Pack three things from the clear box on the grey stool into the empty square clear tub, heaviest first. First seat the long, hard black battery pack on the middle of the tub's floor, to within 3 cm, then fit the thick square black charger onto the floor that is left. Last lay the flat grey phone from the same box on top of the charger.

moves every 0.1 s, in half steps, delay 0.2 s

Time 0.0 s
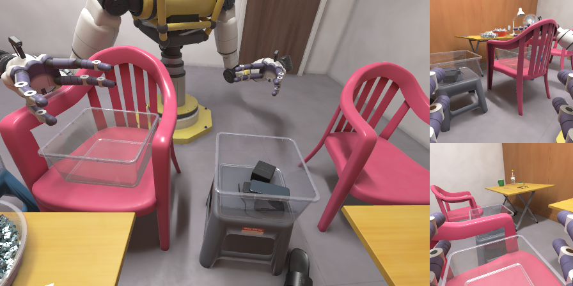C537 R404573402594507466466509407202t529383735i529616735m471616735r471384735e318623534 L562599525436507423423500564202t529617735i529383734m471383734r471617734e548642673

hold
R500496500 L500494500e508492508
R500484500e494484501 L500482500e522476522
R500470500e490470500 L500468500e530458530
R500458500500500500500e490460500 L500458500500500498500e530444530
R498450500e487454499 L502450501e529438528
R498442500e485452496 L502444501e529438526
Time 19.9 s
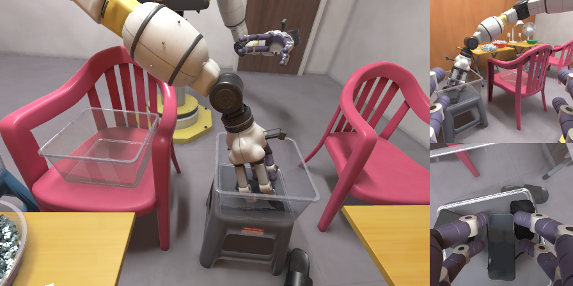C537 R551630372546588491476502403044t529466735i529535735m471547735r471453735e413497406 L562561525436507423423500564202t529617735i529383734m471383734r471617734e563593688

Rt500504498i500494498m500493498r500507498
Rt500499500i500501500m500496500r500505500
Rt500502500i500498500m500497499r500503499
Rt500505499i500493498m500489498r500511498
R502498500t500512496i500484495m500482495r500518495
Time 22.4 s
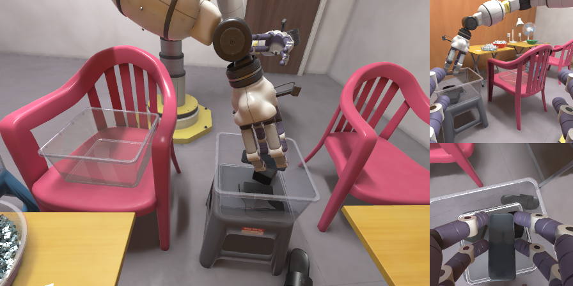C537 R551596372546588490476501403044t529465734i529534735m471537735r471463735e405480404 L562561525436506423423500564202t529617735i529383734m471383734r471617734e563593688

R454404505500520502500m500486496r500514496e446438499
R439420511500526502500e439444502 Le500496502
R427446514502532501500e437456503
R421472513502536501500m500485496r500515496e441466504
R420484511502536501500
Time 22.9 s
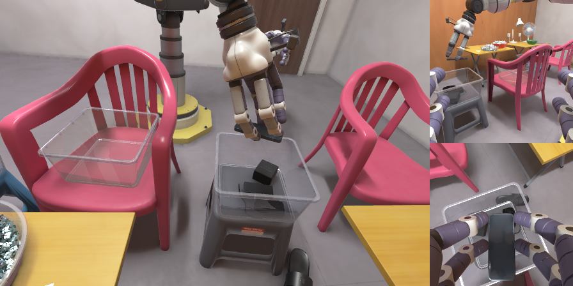C537 R540572374544588482460501408044t529465734i529535735m471537735r471463735e393464403 L562561525436506423423500564202t529617735i529383734m471383734r471617734e563593688

R425494512502536501500m500484496r500516496
R422502511503536503500
R425506512501536504500m500484495r500517495
R425504512501538504500m500483495
R425506512501538504500e474492504
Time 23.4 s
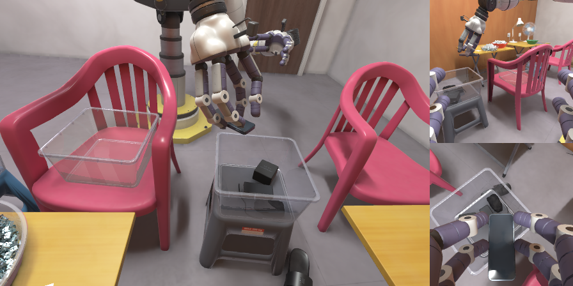C537 R519569376537588469432502427044t529465734i529535735m471537735r471463735e377459404 L562561525436507423423500564202t529617735i529383734m471383734r471617734e564593688

R424506510501538504500m500482495r500518495e476494504
R422506511501538504500e476496504
R424504510503538503500r500519495
R424506510503536503500m500481495
R424506510501536504500
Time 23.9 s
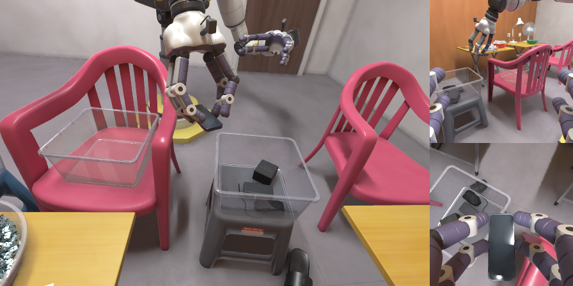C537 R498570379524588458411503454044t529465734i529535735m471537735r471463735e367459405 L562561525436506423423500564202t529617735i529383734m471383734r471617734e564593688

R424506510501536504500r500520494
R427506512501536504500m500480494e486500503
R434506508501532504500e486494503
R448504506501526504500m500479494r500521494e492498502
R460502504501520504500
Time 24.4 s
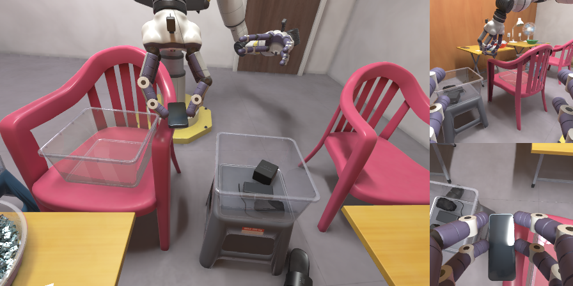C537 R478571382510588454401503485044t529465734i529535735m471537735r471463735e359461407 L562561525436507423423500564202t529617735i529383734m471383734r471617734e564593688

R472502503501514504500
R484502502501508504500m500478493
R494502501r500522493
hold
Rm500477493
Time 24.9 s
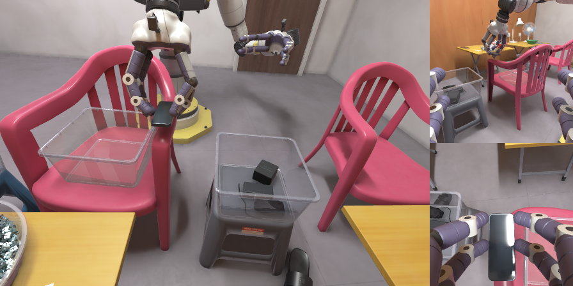C537 R470572382503588453400502498044t529465734i529535735m471537735r471463735e356462407 L562561525436507423423500564202t529617735i529383734m471383734r471617734e564593688

Rr500523493
R500506500m500476493
R498516500e501518498
R498530500r500524493e499530496
R496542501m500476492e501534496
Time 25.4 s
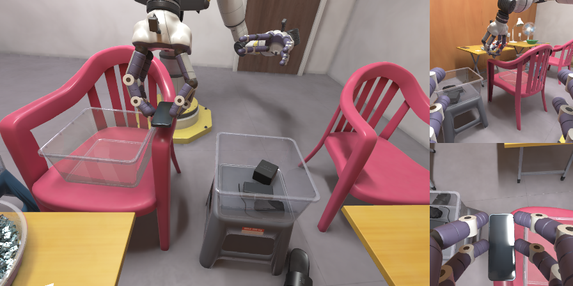C537 R470572382502588453400502498044t529465734i529535735m471537735r471463735e356462407 L562561525436507423423500564202t529617735i529383734m471383734r471617734e564593688

R498542500m500475492r500525492
R500532500
R500522502
R500514502m500474492
Rr500526492
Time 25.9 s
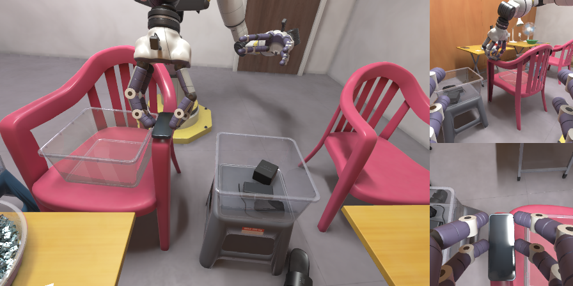C537 R469582382502588453400501498044t529465734i529535735m471537735r471463735e357468406 L562561525436507423423500564202t529617735i529383734m471383734r471617734e564593688

hold
R498504500m500473491
hold
Rm500488497r500511497
Rm500509500r500491500
hold
Rm500509500r500491500
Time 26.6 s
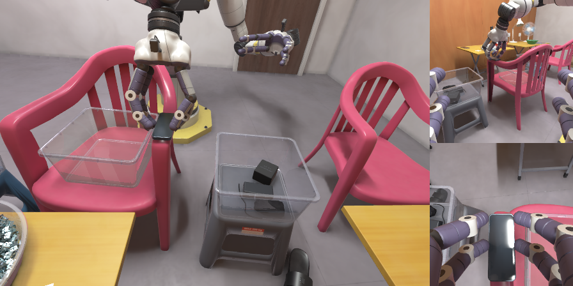C537 R469583383502588453400502498044t529465734i529535735m471537735r471463735e357469406 L562561525436507423423500564202t529617735i529383734m471383734r471617734e564593688

Rr500496500
Rm500499500r500501500
Rm500498500
hold
hold
hold
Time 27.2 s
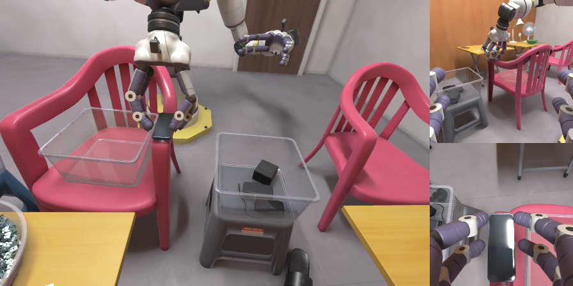C537 R469583383502588453400502498044t529465734i529535735m471544735r471456735e357469406 L562561525436507423423500564202t529617735i529383734m471383734r471617734e564593688

R500482500
R502464500
R506442499500498500500
R514436499500494500500e495472505
R538444495500482500500
R562460491502472501500
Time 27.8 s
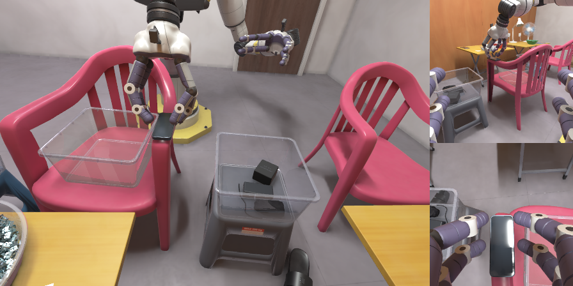C537 R470576383503588453400502497044t529465734i529535735m471544735r471456735e356467407 L562561525436506423423500564202t529617735i529383734m471383734r471617734e564593688

R573482488502466501500
R574496490500462500500 L500500500
R574504490499462496500
R573504488501462496500e516500496
R572504491501462496500e520494497
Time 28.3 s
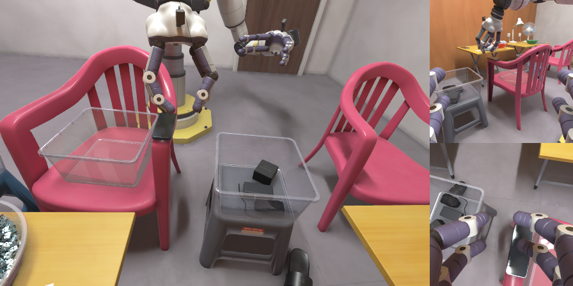C537 R485567381513589456404501472044t529465734i529535735m471544735r471456735e361463406 L562561525436507423423500564202t529617735i529383734m471383734r471617734e564593688

R569504489501462496500
R570506491501462496500
R567504490501462496500
R571502489501462496500
R571504487501462496500
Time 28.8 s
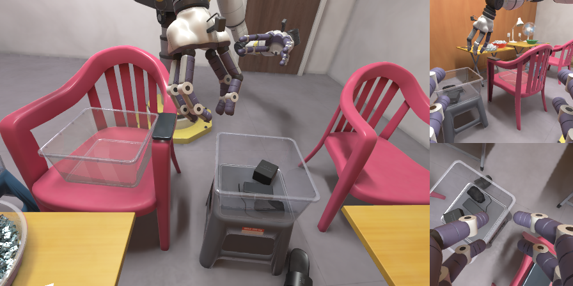C537 R505568379528589465419502441044t529465734i529535735m471544735r471456735e368462405 L562561525436507423423500564202t529617735i529383734m471383734r471617734e564593688

R571504487501462496500
R571504489499462496500e540504496
R571508489499462496500
R571510489501464496500
R573520486501464496500
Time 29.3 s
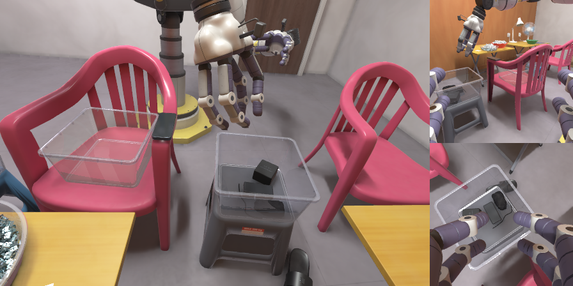C537 R525569376539590478445503417044t529465734i529535735m471544735r471456735e379463404 L562561525436507423423500564202t529617735i529383734m471383734r471617734e564593688

R573536486501464498500
R565562488500468498500
R553584491499472496500
R530602495499482494500e533560500
R507610496497494497500e519550502
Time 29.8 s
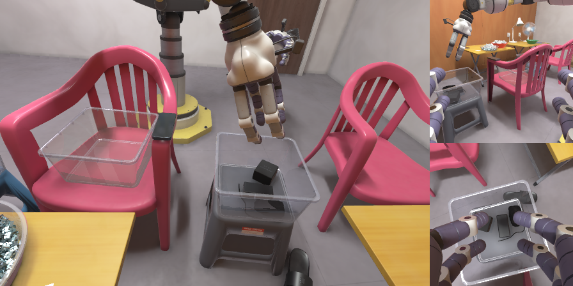C537 R544576374543590494476506403044t529465734i529535735m471544735r471456735e396472403 L562561525436507423423500564202t529617735i529383734m471383734r471617734e564593688

R494610499497500497500e506550501
R490606500e504548501
R488594501
R492570502
R492552502
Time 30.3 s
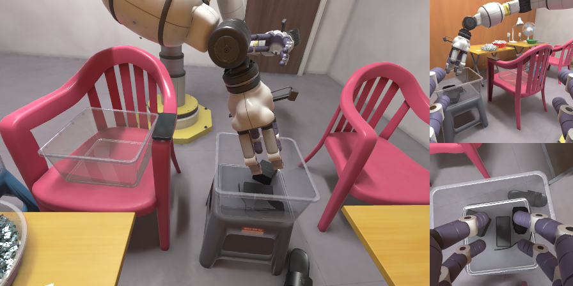C537 R547603374545589499485506401044t529465734i529535735m471544735r471456735e403486403 L562561525436507423423500564202t529617735i529383734m471383734r471617734e564593688

R494536499
R496518499
R498508500
hold
hold
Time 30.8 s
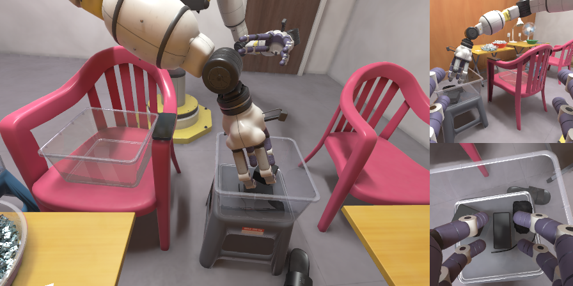C537 R546616374546589498484506401044t529465734i529535735m471544735r471456735e404492404 L562561525436507423423500564202t529617735i529383734m471383734r471617734e564593688

R502516500500498500500
R504534499
R504548501500498500500
R504550501
R504552501498498500500
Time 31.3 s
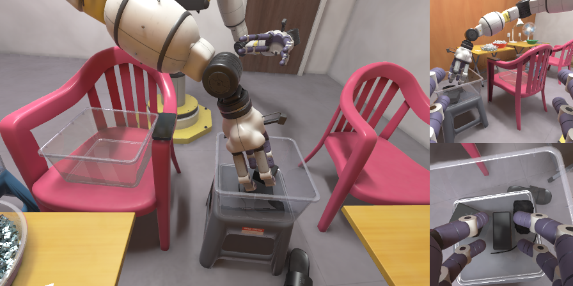C537 R547619374545589498485506401044t529465734i529535735m471544735r471456735e405495404 L562561525436507423423500564202t529617735i529383734m471383734r471617734e564593688

R502552500e516524506
R510544498e520522507
R520534499e527522510
R522518499e525514508
R517504496e518504506
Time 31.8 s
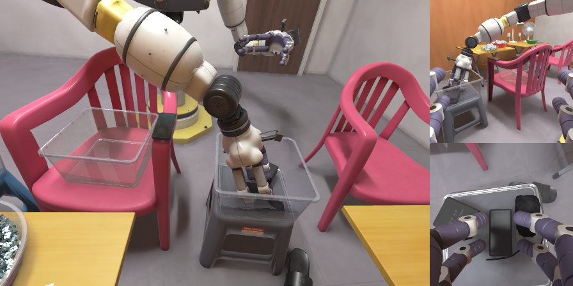C537 R548632374545589499487505401044t529465734i529535735m471544735r471456735e410503406 L562561525436507423423500564202t529617735i529383734m471383734r471617734e564593688

Re509500502
R504500499
hold
R500500500
Rt500502500i500498500m500497500r500503500
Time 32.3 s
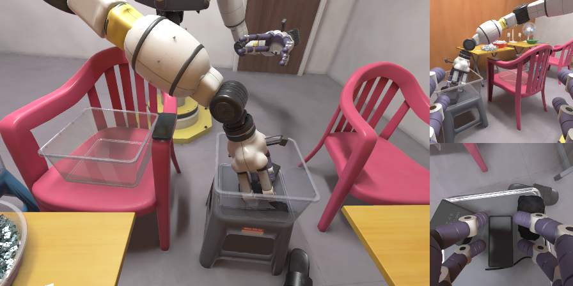C537 R552635373545589499487505401044t529465734i529535735m471544735r471456735e415505408 L562561525436507423423500564202t529617735i529383734m471383734r471617734e564593688

Rt500500501i500499500m500494500r500506500
Rt500506498i500489497m500489497r500511497
Rt500501500i500499500m500495500r500505500
Rm500496500r500499500
Rt500503499i500496499m500494499r500506499
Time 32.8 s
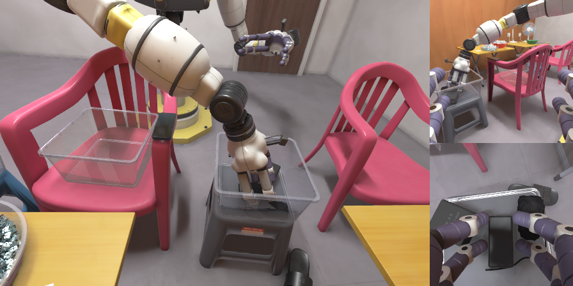C537 R552635373545589498486505401039t529467734i529532734m471538734r471462734e414505407 L562561525436507423423500564202t529617735i529383734m471383734r471617734e564593688

Rt500511496i500483494m500484495r500517495
Rt500515495i500478492m500480493r500522493
Rt500495502i500508502m500499501r500503501
Rm500498501r500503501
Rm500497501r500504501
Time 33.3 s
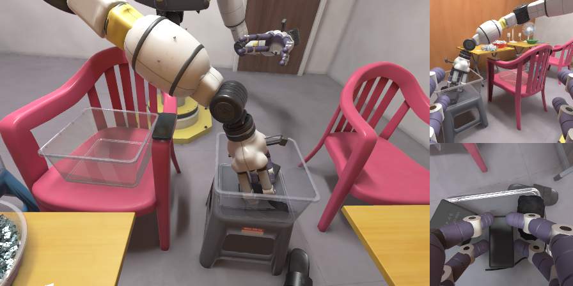C537 R552635373545589498486505401013t529478731i529516729m471535733r471465734e414505407 L562561525436507423423500564202t529617735i529383734m471383734r471617734e564593688

Ri500507502m500495500r500505500
Rr500506500
R500498500m500494499r500507499
R500492500m500494499
R500478500m500493499r500508498
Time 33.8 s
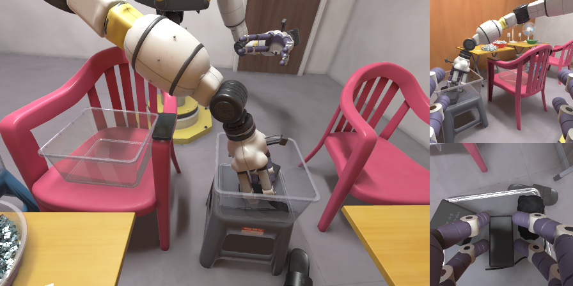C537 R552634373545589498486505401039t529468734i529532734m471536735r471464736e414504407 L562561525436507423423500564202t529617735i529383734m471383734r471617734e564593688

R502462500m500492499
R502444500m500491498r500508498
R502436500r500509497
R500442502m500490497
R500452500r500510497
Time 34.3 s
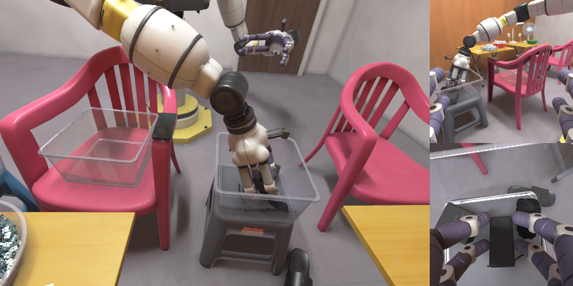C537 R552627373546589498486505401039t529468734i529533734m471536736r471465736e412500406 L562561525436506423423500564202t529617735i529383734m471383734r471617734e564593688

R500472500m500489496r500510497
Rm500489496e502490500
Rm500488496r500511496
R500500500m500488496
Rm500487496r500512496
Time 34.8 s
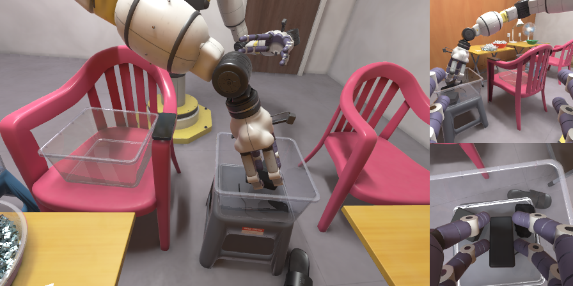C537 R552617373545589498486505401039t529468734i529533734m471536736r471465736e410494405 L562561525436506423423500564202t529617735i529383734m471383734r471617734e564593688

hold
Rr500513496
R500494500m500486495
R500476500r500514496
R500452500
R500430500m500485495r500515495
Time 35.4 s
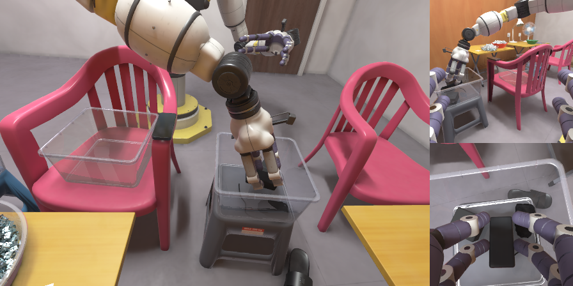C537 R552617373545589498486505401039t529468734i529533734m471535735r471465735e410494405 L562561525436507423423500564202t529617735i529383734m471383734r471617734e564593688

R500414500
R500400500m500484495r500516495e485448496
R500392500e481446496
R500390500m500483495r500516495e483446498
R498394500r500517495e484448500
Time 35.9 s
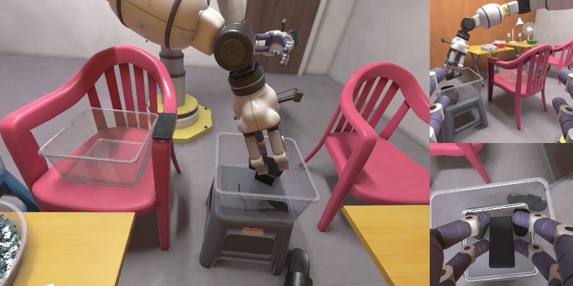C537 R552599373546589498486505401039t529468734i529533734m471535735r471465735e406485404 L562561525436506423423500564202t529617735i529383734m471383734r471617734e563593688

R490392502502502500500e477446499
R475396506502506501500m500482495r500518495
R445416511502514501500
R424438518502520501500m500481495
R407462523502526501500r500519494
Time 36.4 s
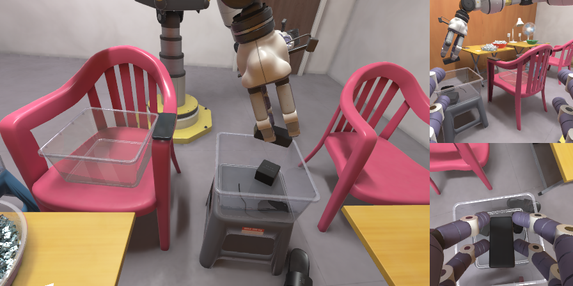C537 R549570374546589497484505401039t529468734i529533734m471535735r471465735e398470403 L562561525436506423423500564202t529617735i529383734m471383734r471617734e563593688

R401476524504528501500
R393492526505528503500m500480494r500520494e405482509
R395498525505528503500
R397500525505530505500
R395500523505530505500m500479493r500521494
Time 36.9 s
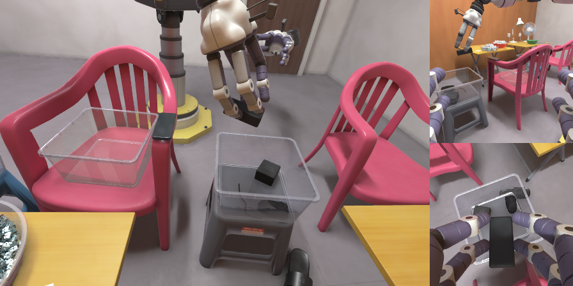C537 R525560379544589486461505408039t529468734i529533734m471535735r471465735e373462404 L562561525436507423423500564202t529617735i529383734m471383734r471617734e563593688

R395500525503530505500e420504517
R397502525503530505500m500478493r500522494e427502520
R399502524505532505500
R395502525505532505500
R395500525503532505500m500477492r500523493
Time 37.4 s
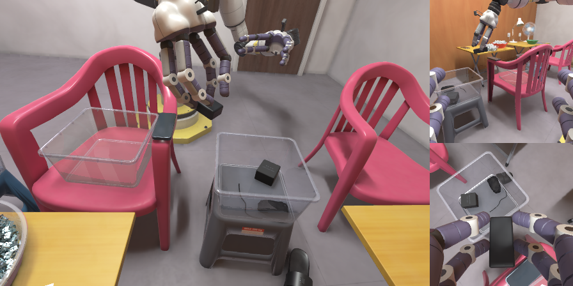C537 R497560385538589476436506423040t529468734i529533734m471535735r471465735e349463409 L562561525436507423423500564202t529617735i529383734m471383734r471617734e564593688

R395500523503532505500e430518527
R397500523503532505500m500476492e431518529
R397500523503532505500r500523492e433524531
R397506525503532505500r500524492e438528533
R395504524503532505500m500475492
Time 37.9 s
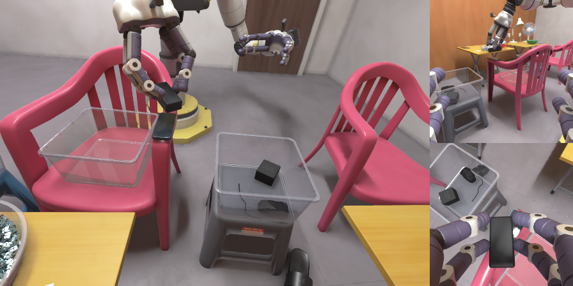C537 R469560392529590468416508446040t529468734i529533734m471535735r471465735e328470417 L562561525436506423423500564202t529617735i529383734m471383734r471617734e563593688

R396500523503532505500
R397504523503532505500r500525491
R398516523503530505500m500474491
R400528522503530505500
R412550519503526505500r500525491
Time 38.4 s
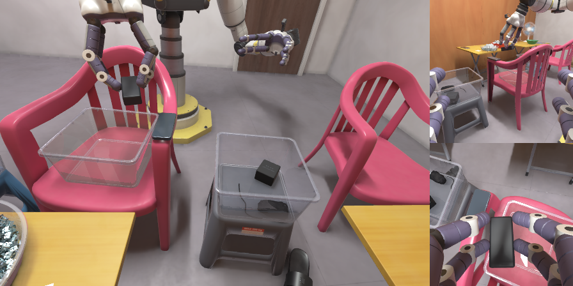C537 R442560398519591462404508472040t529468734i529533734m471535735r471465735e308480429 L562561525436507423423500564202t529617735i529383734m471383734r471617734e564593688

R431572515503520505500m500473491r500526491e469528532
R457592508503512505500e489516513
R479602505501506504500e505506497
R493600504m500472490
R495596503r500527490
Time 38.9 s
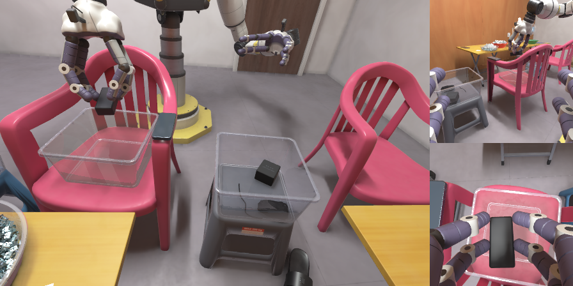C537 R421576402509592461401506492040t529468734i529533734m471535735r471466735e296489439 L562561525436507423423500564202t529617735i529383734m471383734r471617734e564593688

R494582501
R492566502m500471490
R492546502
R494528501m500470489r500528490
R496516501
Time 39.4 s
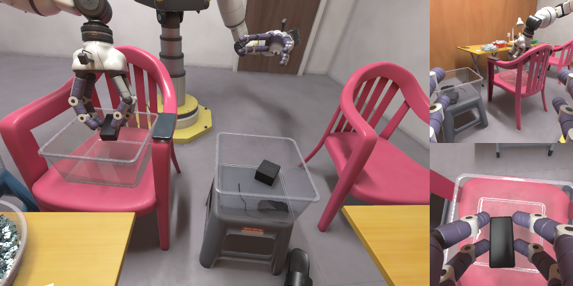C537 R419600402507592461400505493040t529468734i529533734m471535735r471466735e301487435 L562561525436507423423500564202t529617735i529383734m471383734r471617734e564593688

hold
Rm500469489
Rr500529489
R500500500
R498510500m500468488
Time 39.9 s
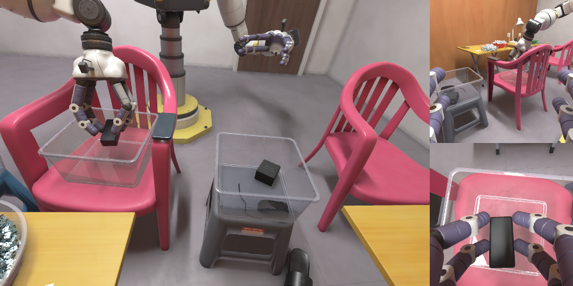C537 R418604403508592461400505492040t529468734i529533734m471535735r471466735e301487435 L562561525436507423423500564202t529617735i529383734m471383734r471617734e564593688

R494526501
R490542502498500500500r500530489
R486554503
R483566504498500499500m500467488
R480576503498500499500
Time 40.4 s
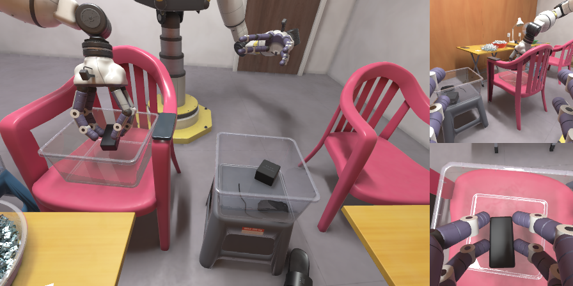C537 R417610403507591460400505492040t529468734i529533734m471535735r471466735e302487434 L562561525436507423423500564202t529617735i529383734m471383734r471617734e564593688

R483572504498500499500m500467487r500531488
R483566504m500466487
R486550503e511508493
R488536503e506510499
R492522502m500466487r500532488e502508501
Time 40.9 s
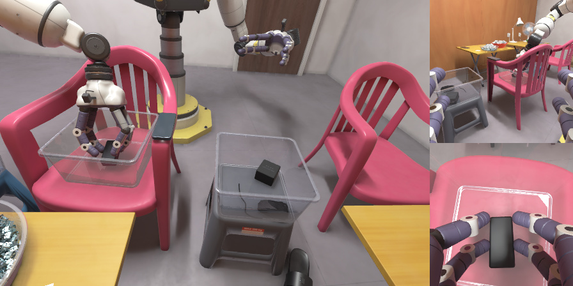C537 R413629403508590458400505493040t529468734i529533734m471535735r471466735e308488429 L562561525436507423423500564202t529617735i529383734m471383734r471617734e564593688

R496514499500500500500m500466487e500504500
hold
Rm500465487r500533488
hold
Rr500534487
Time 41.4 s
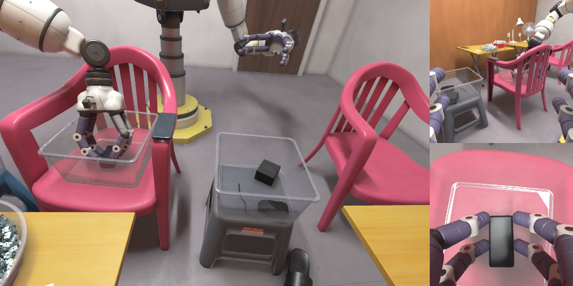C537 R412633403508590458400505492040t529468734i529533734m471534734r471465735e309489428 L562561525436507423423500564202t529617735i529383734m471383734r471617734e564593688

Rm500501499r500496500
Rm500507499r500492500
hold
Rm500508499r500492499
Rm500507501r500496500
Rm500504501r500499500
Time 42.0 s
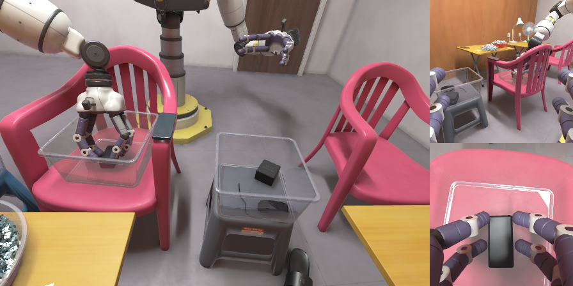C537 R411634403508590458400505492040t529468734i529533734m471540733r471458735e309490428 L562561525436507423423500564202t529617735i529383734m471383734r471617734e564593688

hold
Rm500500501
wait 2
R504484501t500484500i500516500m500504500r500495500
R508466500t500481500i500519500m500507500r500492500
R512444499r500493500
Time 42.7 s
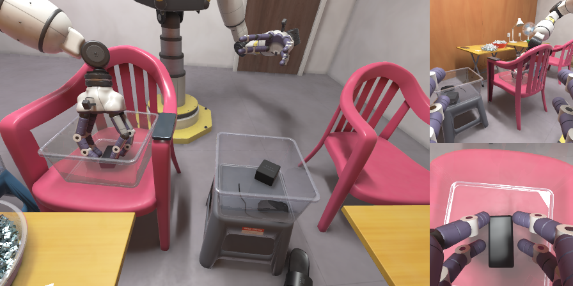C537 R411633403508590458400505493040t529467734i529533734m471545735r471456734e309489428 L562561525436507423423500564202t529617735i529383734m471383734r471617734e564593688

R516432498
R520414499
R524400498
R524394496
R522396497
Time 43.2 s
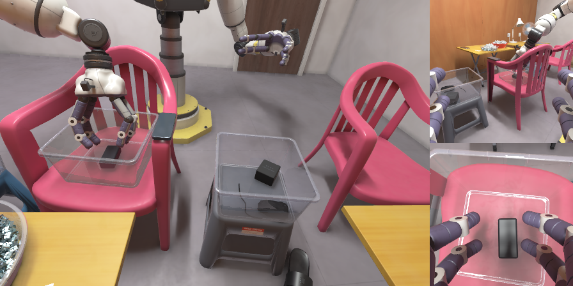C537 R416615403508590458400506492077t529449734i529551735m471551735r471449734e304487432 L562561525436506423423500564202t529617735i529383734m471383734r471617734e564593688

R518394498
R514392499
R512392497
R517394496502502501500
R539412493506506501500
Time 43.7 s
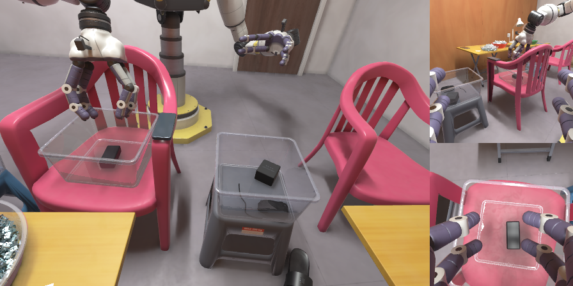C537 R420587403509590458400506492077t529449734i529552735m471551735r471449734e298485437 L562561525436506423423500564202t529617735i529383734m471383734r471617734e564593688

R569430485510510498500
R592454482514514499500
R604472481516516498500
R608486480516516496500e617480424
R611494481515516494500e614480435
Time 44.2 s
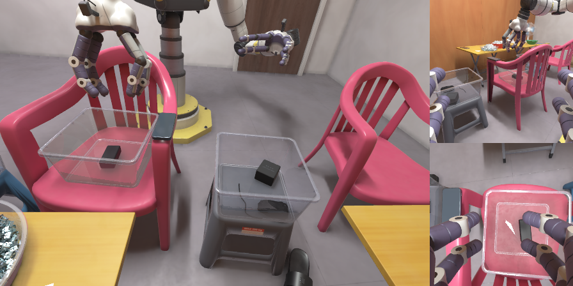C537 R436568401507594466400508501078t529449734i529552735m471552735r471449734e309482428 L562561525436506423423500564202t529617735i529383734m471383734r471617734e564593688

R609498482515514494500e602480446
R607500482515514494500
R606498480515514492500
R606498480517514492500
R608500480517516492500
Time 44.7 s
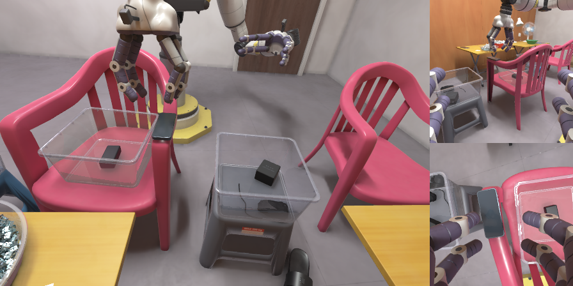C537 R464567396506598480402509517078t529449734i529552735m471552735r471449734e339477411 L562561525436506423423500564202t529617735i529383734m471383734r471617734e564593688

R604502481515516492500
R604498481514514490500
R606500480514514490500e585498488
R606502478514516490500 Le496498501
R604500479514516490500
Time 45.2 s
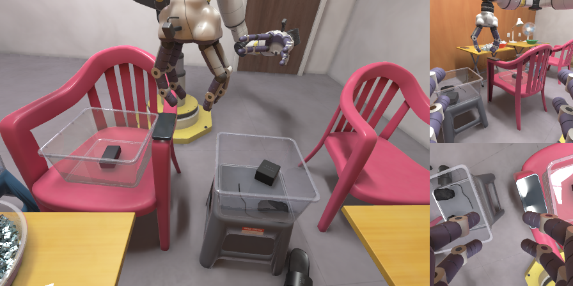C537 R493566392508600496406509533078t529449734i529552735m471552735r471449734e366477404 L562561525436507423423500564202t529617735i529383734m471383734r471617734e564593688

R602506481515514492500e582514497
R604502479512514491500e584506500
R606498480512516491500
R604508479512516491500
R600524480511516493500
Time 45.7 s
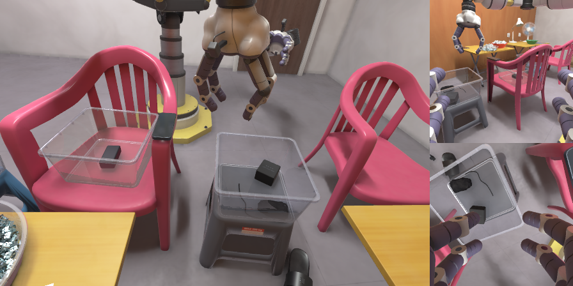C537 R522566388513599511412506547078t529449734i529552735m471552735r471449734e393479402 L562561525436507423423500564202t529617735i529383734m471383734r471617734e564594688

R594540481511514493500
R576566484506512492500
R551588488502510493500
R525604492
R509610496
